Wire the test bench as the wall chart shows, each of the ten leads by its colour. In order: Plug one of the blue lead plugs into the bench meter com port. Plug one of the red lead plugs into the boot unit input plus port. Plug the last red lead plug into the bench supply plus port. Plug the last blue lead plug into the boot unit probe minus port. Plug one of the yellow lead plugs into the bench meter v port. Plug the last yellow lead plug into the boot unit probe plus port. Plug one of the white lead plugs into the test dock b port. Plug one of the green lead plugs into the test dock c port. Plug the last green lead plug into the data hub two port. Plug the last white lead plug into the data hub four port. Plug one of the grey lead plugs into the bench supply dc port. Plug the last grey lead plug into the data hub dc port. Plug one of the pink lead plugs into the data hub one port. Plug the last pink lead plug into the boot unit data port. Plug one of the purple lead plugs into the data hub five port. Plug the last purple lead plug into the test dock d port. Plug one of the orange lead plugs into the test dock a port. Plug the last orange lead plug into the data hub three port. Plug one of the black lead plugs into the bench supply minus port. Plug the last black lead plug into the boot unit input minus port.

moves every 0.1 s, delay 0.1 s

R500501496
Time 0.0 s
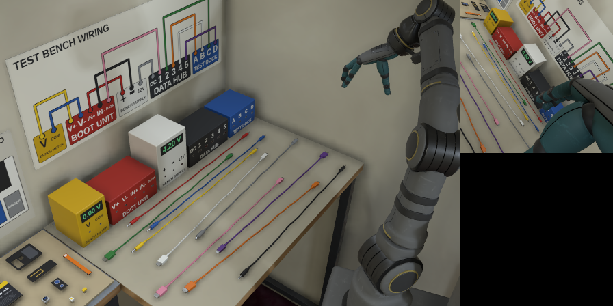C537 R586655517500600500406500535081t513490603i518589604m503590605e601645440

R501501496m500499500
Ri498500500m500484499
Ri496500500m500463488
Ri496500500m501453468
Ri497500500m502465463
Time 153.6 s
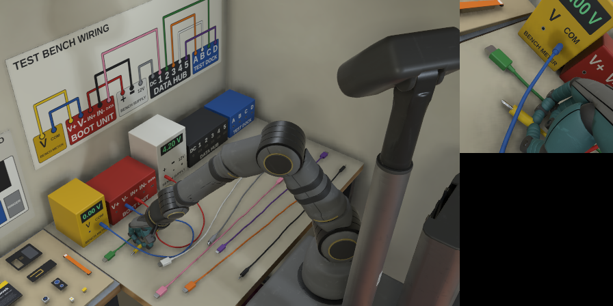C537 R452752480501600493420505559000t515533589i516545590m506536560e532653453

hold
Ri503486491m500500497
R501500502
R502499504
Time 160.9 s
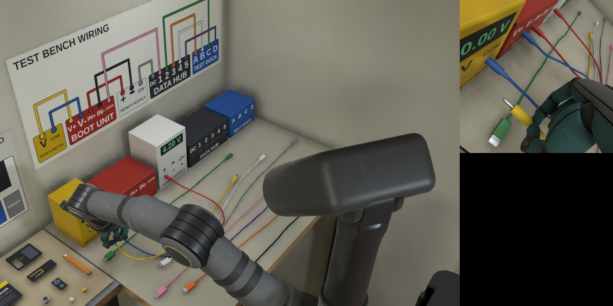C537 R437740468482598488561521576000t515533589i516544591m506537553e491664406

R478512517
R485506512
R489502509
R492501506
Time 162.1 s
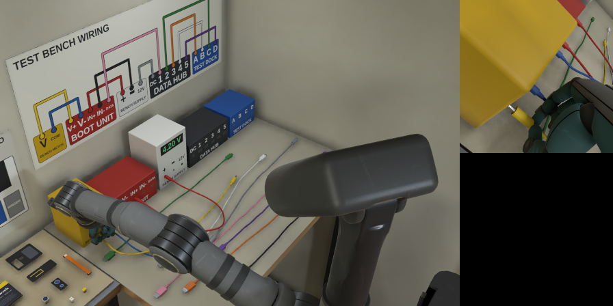C537 R428744475482598488561521577000t512533589i516545591m506537553e484677413

hold
hold
hold
R494498503
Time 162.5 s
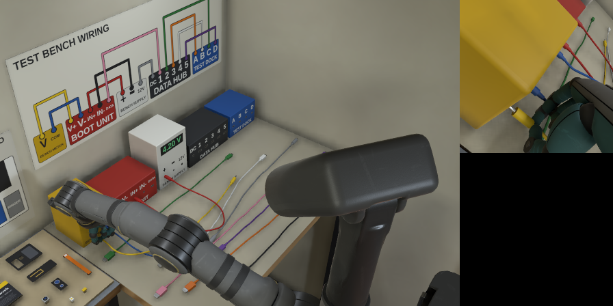C537 R428744475482598488561521577000t512534590i516545592m506537552e484677413

R493498504
hold
hold
hold
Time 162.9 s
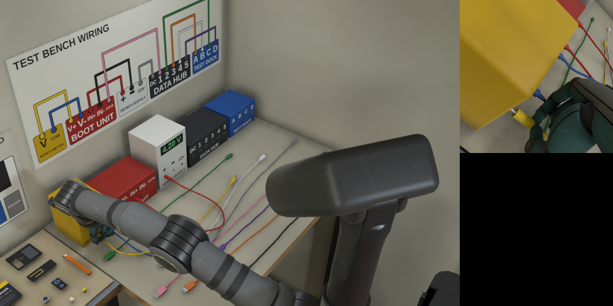C537 R428744476482598488561521576000t511535590i516546592m506537552e484678414

hold
R491498502500503501500i504482487
R489498502500506501500
R488498503500506501500
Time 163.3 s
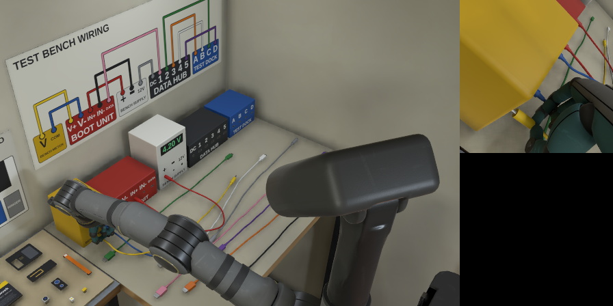C537 R428744476482598488562521575000t511535590i516546592m506537552e484678414

R487498504
R486498505501501501500t507516488i504481486
R485498505
R484497506
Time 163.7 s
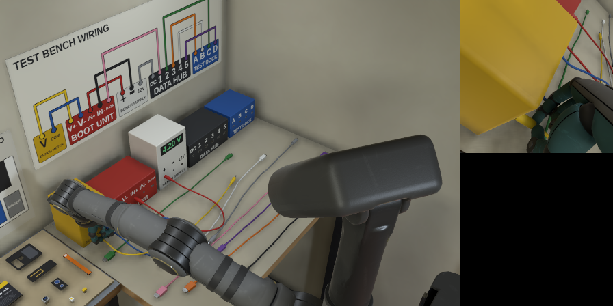C537 R425743476480597490566522572000t508536590i516544592m506537552e482682416

R493501505
Rt509513493i503487491
Rt509512494i502488492
R502500500500498500500t509512493
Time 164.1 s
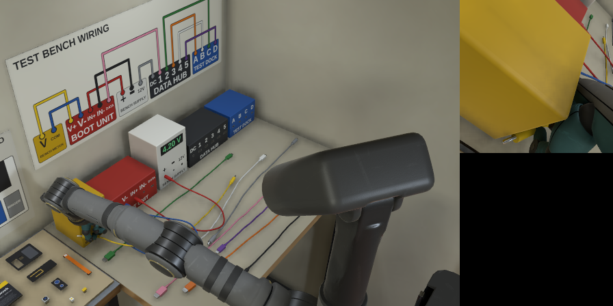C537 R423743477481598490565521573000t507536589i516542592m506537552e482686417

R506500498500496500500t510513493i503488491
R508499498500495500500
R510499497500494500500t510514492i503487490
Ri503487489
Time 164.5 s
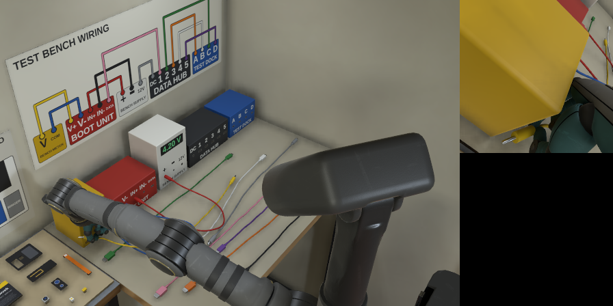C537 R425743477481598489562521575000t507536589i516542592m506537552e483681415

Rt510515491i503486489
hold
hold
Rt510516490i503486488
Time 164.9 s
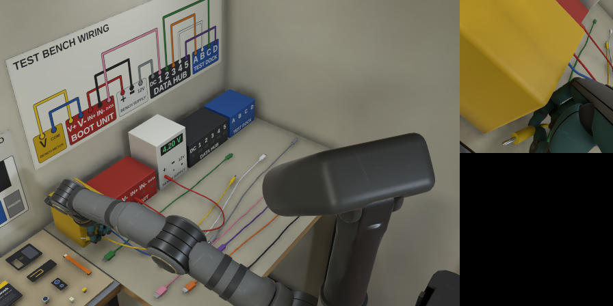C537 R426743476481598488561521577000t507536589i516541592m506537552e483679414

Ri503485488
hold
Rt511517490i504485487
Rt511515491i503487488
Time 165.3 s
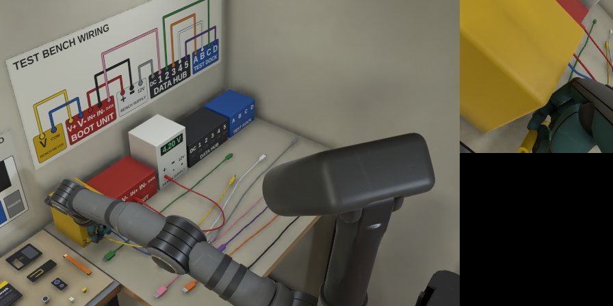C537 R426743476481598488561521577000t510544585i518532585m506537552e483679414

Rt508511495i502494496
Rt508510495i501495498
Rt508510494i501496497
Rt505492504i497512507m500500503
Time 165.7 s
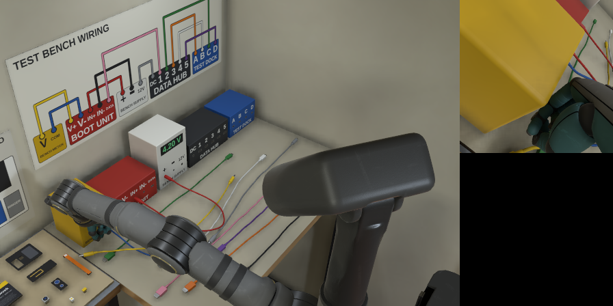C537 R426743476481598488561521577000t509545586i518530585m506537552e483679414

Ri498512507m499499506
Rm499499507
Rm500500506
Rt505495502i499508504m500500504
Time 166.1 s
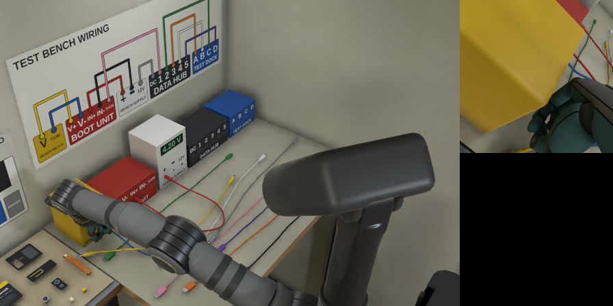C537 R426743476481598488561521577000t509541588i517535587m505536559e483679414

R499500499500503500500
R498500499500506500500t504495502i500508504
R496500499500507500500m500500501
R496500501t503494502
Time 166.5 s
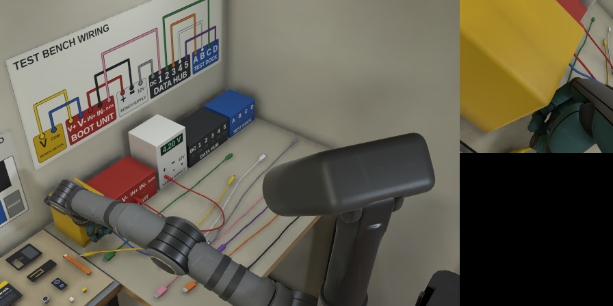C537 R425743476481598489564521574000t510541588i517536587m505536562e483681415

R495500503i501508504
R495499504
R495500504i501508504
R495500504t502494503
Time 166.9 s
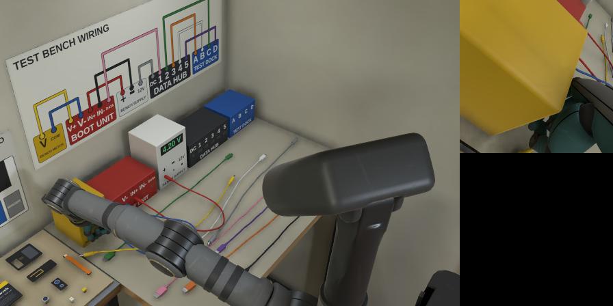C537 R424744477481598490565521573000t510541588i517537588m505536562e482684416

R496500503t501493503i501507504
Ri502508504
R502499500500499500500
R507499498500497500500t501495502i502506503
